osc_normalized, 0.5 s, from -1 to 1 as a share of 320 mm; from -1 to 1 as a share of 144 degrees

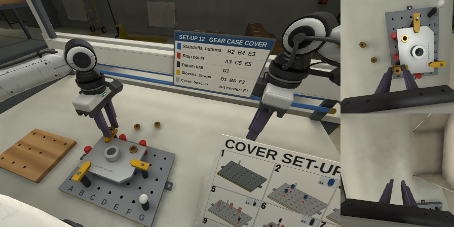R 502 -89 169, 0 0 -100, -99 16 0, 27. L 396 353 108, 0 0 -100, -99 -10 0, 35. Base. Camera 148 31 499, 69 27 -67, 37 -93 0

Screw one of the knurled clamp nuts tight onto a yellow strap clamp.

[0.000, 0.000, 0.000, 0.000, 0.000, 0.000, 0.57, 0.000, 0.001, 0.002, -0.001, 0.001, 0.447, 0.45, 0.000, 0.000, 0.000]
